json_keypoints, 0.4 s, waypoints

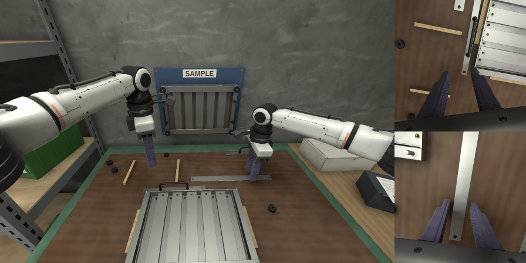R 530 -354 39, 0 0 -100, 97 -25 0, 38. L 592 12 155, 0 0 -100, -100 -9 0, 40. Base. Camera 156 -25 507, 82 -24 -52, -28 -96 0
{"right": {"points": [530.4, -353.6, 158.9, 502.3, -346.7, 38.9, 558.6, -361.3, 38.9]}, "left": {"points": [592.5, 12.0, 275.4, 562.8, 9.0, 155.4, 622.1, 14.3, 155.3]}, "base": [0.0, 0.0, 0.000]}

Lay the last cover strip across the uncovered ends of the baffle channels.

{"right": {"points": [530.5, -353.5, 143.8, 502.7, -346.1, 23.8, 559.1, -360.4, 23.9]}, "left": {"points": [591.6, 11.9, 274.8, 562.0, 8.8, 154.8, 621.2, 14.1, 154.8]}, "base": [0.0, 0.1, 0.000]}
